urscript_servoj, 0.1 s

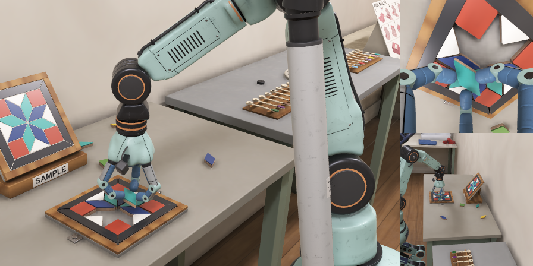R joints -38 2 116 -10 52 41, 307 229 42, 1 0 -100, 100 4 1, 27, tips 0 -23 132, 20 11 132, -18 10 133. Torso joints 123. Base. Camera -327 895 597, 53 -75 -40, -80 -59 5
servoj([-0.6605, 0.0382, 2.0278, -0.1724, 0.9095, 0.7107])
rq_move(206)
set_thumb([0.000, -0.023, 0.132])
set_index([0.020, 0.011, 0.132])
set_middle([-0.018, 0.010, 0.133])
set_torso([0.123])
set_base([0.000, 0.000, 0.0000])

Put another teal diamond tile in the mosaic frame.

servoj([-0.7308, 0.0661, 2.0247, -0.1793, 0.8909, 0.7173])
rq_move(233)
set_thumb([0.000, -0.022, 0.132])
set_index([0.016, 0.009, 0.130])
set_middle([-0.016, 0.010, 0.132])
